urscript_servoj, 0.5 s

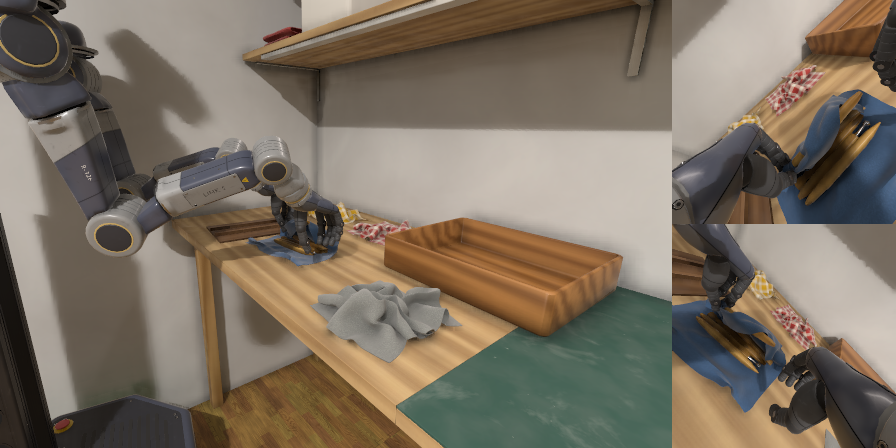R joints -26 23 46 94 15 -80 -47, 534 -194 815, 9 5 -99, 89 44 11, 34, tips 15 22 124, 21 71 125, 4 71 125, -12 71 122, -28 74 109. L joints -17 24 -19 85 -19 -72 39, 544 7 803, 11 0 -99, -99 -4 -11, 4, tips 16 -34 126, 19 -53 126, 5 -53 127, -12 -47 122, -28 -48 109. Torso joints 553. Base. Camera 226 -893 1070, 44 86 -27, 89 -46 1
servoj([-0.4536, 0.3968, 0.7993, 1.6427, 0.2592, -1.3967, -0.8164]) # right
rq_move(164) # right
set_thumb([0.015, 0.022, 0.124]) # right
set_index([0.021, 0.071, 0.125]) # right
set_middle([0.004, 0.071, 0.125]) # right
set_ring([-0.012, 0.071, 0.122]) # right
set_little([-0.028, 0.074, 0.109]) # right
servoj([-0.2904, 0.4134, -0.3338, 1.4752, -0.3320, -1.2629, 0.6815]) # left
rq_move(244) # left
set_thumb([0.016, -0.034, 0.126]) # left
set_index([0.019, -0.053, 0.126]) # left
set_middle([0.005, -0.053, 0.127]) # left
set_ring([-0.012, -0.047, 0.122]) # left
set_little([-0.028, -0.048, 0.109]) # left
set_torso([0.553])
set_base([0.000, 0.000, 0.0000])

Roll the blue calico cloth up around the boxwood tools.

servoj([-0.4538, 0.3961, 0.7995, 1.6422, 0.2596, -1.3956, -0.8166]) # right
set_thumb([0.015, 0.021, 0.124]) # right
set_middle([0.004, 0.072, 0.125]) # right
servoj([-0.2549, 0.4290, -0.3676, 1.5017, -0.3096, -1.2971, 0.6706]) # left
rq_move(255) # left
set_thumb([0.017, -0.060, 0.116]) # left
set_index([0.019, -0.038, 0.121]) # left
set_middle([0.005, -0.044, 0.123]) # left
